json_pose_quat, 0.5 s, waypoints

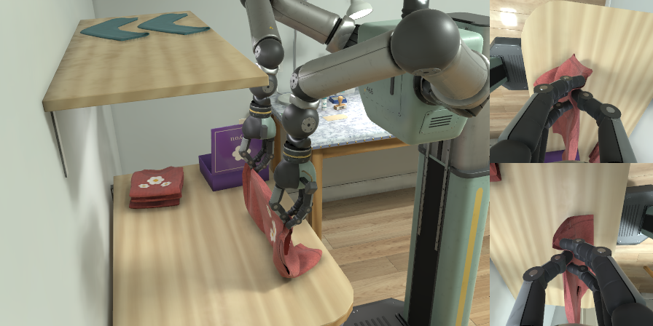R 450 -107 174, 13 -1 -99, -99 1 -13, 0, tips 0 -7 145, 23 -7 142, 0 11 148, -23 -2 144. L 456 199 173, 11 0 -99, 99 -2 11, 0, tips 0 8 144, 23 10 142, 0 -10 148, -23 -1 145. Base. Camera 768 1107 750, -21 -89 -41, -97 25 -5
{"right": {"position": [0.450, -0.107, 0.174], "rotation": [0.041, -0.701, 0.711, -0.049], "gripper": 0.000, "thumb": [0.000, -0.007, 0.145], "index": [0.023, -0.007, 0.142], "middle": [0.000, 0.011, 0.148], "ring": [-0.023, -0.002, 0.144]}, "left": {"position": [0.456, 0.199, 0.173], "rotation": [0.038, 0.714, 0.698, 0.041], "gripper": 0.000, "thumb": [0.000, 0.008, 0.144], "index": [0.023, 0.010, 0.142], "middle": [0.000, -0.010, 0.148], "ring": [-0.023, -0.001, 0.145]}, "base": [0.000, 0.000, 0.000]}

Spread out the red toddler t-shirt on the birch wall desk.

{"right": {"position": [0.500, -0.108, 0.134], "rotation": [0.044, -0.700, 0.711, -0.053], "thumb": [0.000, 0.014, 0.132], "index": [0.023, -0.008, 0.141], "middle": [0.000, -0.006, 0.141], "ring": [-0.023, -0.007, 0.141]}, "left": {"position": [0.504, 0.199, 0.132], "rotation": [0.042, 0.713, 0.698, 0.044], "thumb": [0.000, -0.013, 0.132], "index": [0.023, 0.011, 0.141], "middle": [0.000, 0.006, 0.141], "ring": [-0.023, 0.006, 0.141]}, "base": [0.000, -0.001, 0.000]}
